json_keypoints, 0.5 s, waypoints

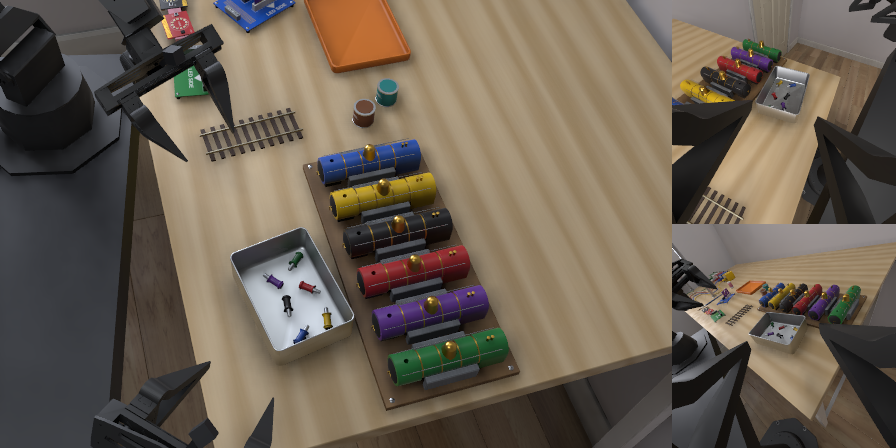R 334 -54 167, 49 79 -36, 83 -55 -6, 66. L 305 251 161, 50 -68 -53, -85 -50 -16, 60. Camera 373 -317 836, 9 55 -83, 100 -9 5
{"right": {"points": [274.4, -149.1, 209.7, 298.0, -30.5, 169.3, 369.6, -77.8, 163.9]}, "left": {"points": [244.7, 332.8, 224.5, 271.0, 230.9, 154.2, 339.0, 271.1, 167.1]}}

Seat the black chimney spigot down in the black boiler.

{"right": {"points": [274.5, -149.1, 209.7, 298.1, -30.6, 169.2, 369.7, -77.8, 163.9]}, "left": {"points": [381.8, 192.5, 189.9, 351.7, 123.9, 88.0, 430.8, 136.2, 87.7]}}
